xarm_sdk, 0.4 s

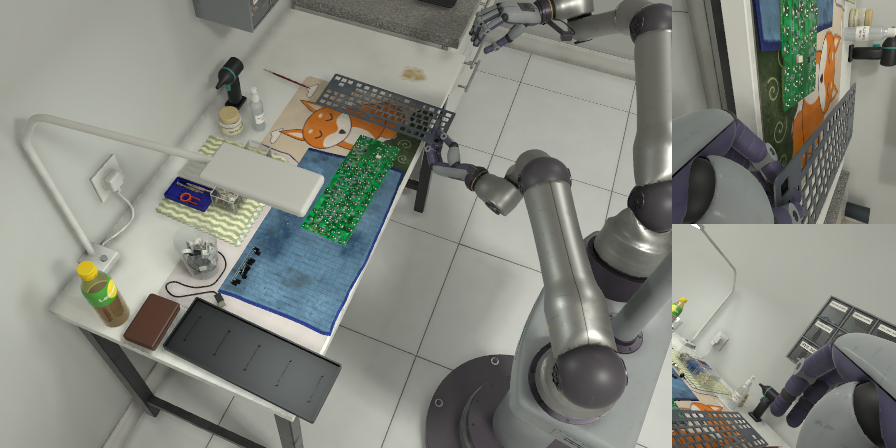R 535 -517 202, 49 46 -74, 54 51 67, 33, tips 16 26 137, 25 76 137, 5 76 138, -14 78 134. L 538 -322 44, 63 -71 31, -68 -32 66, 0, tips 20 -48 133, 23 -63 137, 6 -49 132, -12 -57 134. Camera 177 759 1193, 31 -49 -81, -85 -53 0
right.set_servo_cartesian([535.2, -517.3, 202.4, 138.0, 0.4, 133.4])
right.set_gripper_position(266)
right.move_thumb(16.3, 26.5, 136.6)
right.move_index(24.7, 75.7, 137.5)
right.move_middle(5.5, 76.2, 137.5)
right.move_ring(-14.2, 77.5, 134.0)
left.set_servo_cartesian([538.3, -322.4, 44.0, 65.0, -43.2, 59.5])
left.set_gripper_position(0)
left.move_thumb(20.4, -47.8, 133.2)
left.move_index(23.4, -62.6, 137.3)
left.move_middle(5.5, -48.6, 131.8)
left.move_ring(-12.3, -56.8, 134.1)

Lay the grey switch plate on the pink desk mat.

right.set_servo_cartesian([535.2, -517.2, 202.6, 137.9, 0.4, 133.5])
right.set_gripper_position(268)
right.move_thumb(16.1, 26.2, 136.6)
right.move_index(24.3, 76.0, 137.3)
right.move_middle(5.5, 76.4, 137.6)
right.move_ring(-14.1, 77.5, 134.1)
left.set_servo_cartesian([541.5, -331.1, 11.2, 64.1, -43.5, 62.2])
left.move_thumb(10.3, -69.0, 122.1)
left.move_index(21.4, -39.7, 126.3)
left.move_middle(5.5, -41.6, 127.0)
left.move_ring(-12.3, -57.2, 134.1)
